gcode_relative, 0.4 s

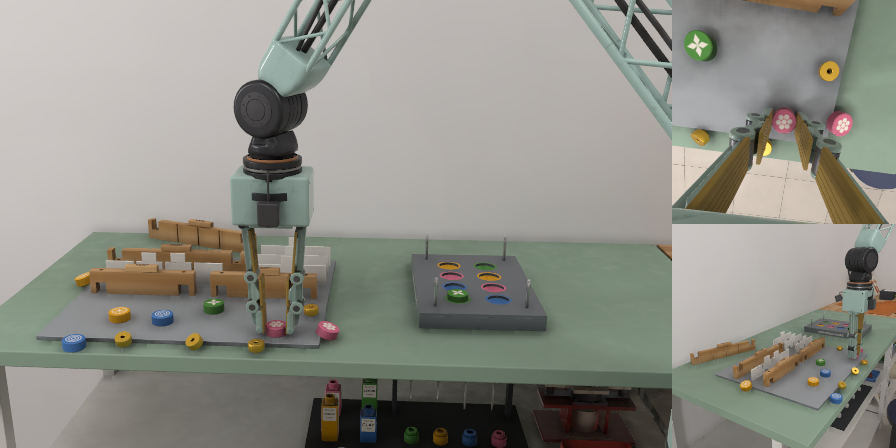R 712 177 39, 0 0 -100, -80 -60 0, 34. Base. Camera -81 958 530, 62 -73 -29, -76 -65 0

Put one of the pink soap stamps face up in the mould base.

G91 G1 X-2.1 Y-5.7 Z45.6 A0.0 B0.0 C0.0 S23.7
